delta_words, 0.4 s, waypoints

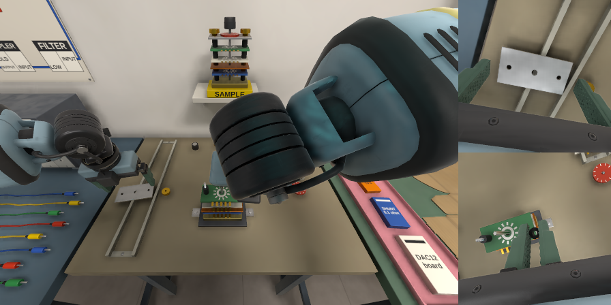R 36 274 211, 6 86 50, 100 -1 -10, 12. L -286 391 286, -3 99 17, 98 0 18, 110. Base. Head 0 43. Camera 444, 0 68 73, 100 0 0

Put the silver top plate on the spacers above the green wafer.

R left 17 away 3 ccw 5 close 12 L right 1 tipaway 0
